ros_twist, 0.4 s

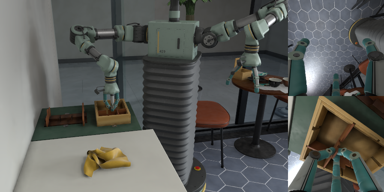R 387 -246 63, 3 3 -100, -85 -52 -5, 1, tips 0 -11 147, 5 5 146, -6 5 145. L 346 428 262, 0 0 -100, 0 -100 0, 142, tips 0 82 147, 71 -41 147, -71 -41 147. Base. Camera 1609 361 641, -89 -30 -35, -33 95 0

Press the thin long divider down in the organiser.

right_twist: {linear: {x: 0.000, y: -0.003, z: 0.039}, angular: {x: 0.00, y: 0.00, z: 0.01}}
right_gripper: {position: 0.012}
right_thumb: {thumb_x: 0.000, thumb_y: -0.032, thumb_z: 0.006}
right_index: {index_x: 0.036, index_y: 0.021, index_z: 0.011}
right_middle: {middle_x: -0.034, middle_y: 0.019, middle_z: 0.010}
left_twist: {linear: {x: 0.000, y: 0.000, z: 0.000}, angular: {x: 0.00, y: 0.00, z: 0.00}}
left_gripper: {position: 0.142}
left_thumb: {thumb_x: 0.000, thumb_y: 0.000, thumb_z: 0.000}
left_index: {index_x: 0.000, index_y: 0.000, index_z: 0.000}
left_middle: {middle_x: 0.000, middle_y: 0.000, middle_z: 0.000}
cmd_vel: {linear: {x: 0.000, y: 0.000}, angular: {z: 0.000}}
